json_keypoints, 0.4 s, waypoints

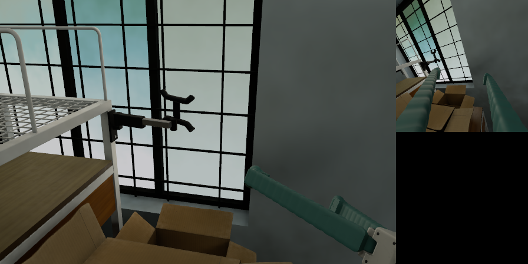R 670 -29 1336, 41 -89 -20, -87 -31 -39, 190. Camera 737 610 1688, 22 -92 -33, -97 -24 0
{"arm": {"points": [621.3, 77.9, 1360.8, 761.0, 3.1, 1377.6, 578.8, -61.0, 1295.2]}}

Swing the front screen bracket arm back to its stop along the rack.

{"arm": {"points": [621.2, 78.1, 1369.2, 761.0, 3.2, 1386.0, 578.8, -60.9, 1303.7]}}
